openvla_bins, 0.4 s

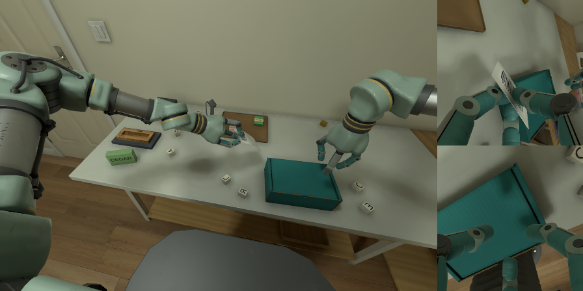R 340 57 538, 2 70 71, 37 65 -66, 42, tips 0 -29 147, 25 14 147, -25 14 147. L 71 -30 609, 81 20 55, 51 -70 -50, 0, tips 0 10 145, 5 -1 146, -6 -2 146. Base. Camera 1373, 0 -71 -70

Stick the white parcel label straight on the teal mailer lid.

128 128 128 128 128 128 75 128 128 128 128 128 128 128 128 128 191 158 99 127 155 158 2 128 128 128 128 128 128 128 128 128 128 128 128
